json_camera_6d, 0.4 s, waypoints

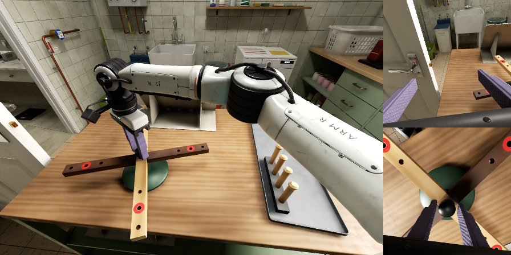R -174 79 509, 1 77 64, -75 -42 51, 43. L -492 32 231, -11 -24 96, 99 -8 10, 128. Base. Camera 501, 0 -78 -63
{"right": {"position": [-0.174, 0.079, 0.509], "rotation": [-0.663, 0.480, -0.574, -0.749, -0.419, 0.514], "gripper": 0.043}, "left": {"position": [-0.492, 0.032, 0.231], "rotation": [-0.055, -0.967, -0.247, 0.992, -0.081, 0.096], "gripper": 0.128}, "base": [0.000, 0.000, 0.000]}

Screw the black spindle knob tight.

{"right": {"position": [-0.174, 0.079, 0.510], "rotation": [0.151, 0.628, -0.763, -0.989, 0.101, -0.112], "gripper": 0.043}, "left": {"position": [-0.491, 0.032, 0.231], "rotation": [-0.054, -0.967, -0.248, 0.992, -0.079, 0.095], "gripper": 0.128}, "base": [-0.001, 0.000, 0.000]}
